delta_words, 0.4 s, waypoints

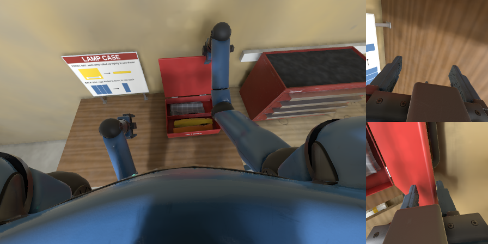R 139 467 657, -6 85 52, -8 -52 85, 37. L -279 613 290, -5 88 46, 9 47 -88, 94. Base. Head -6 63. Camera 834, 0 89 46, 100 0 0

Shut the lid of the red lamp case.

R right 1 near 11 tipaway 0 close 1 L right 0 B500500500
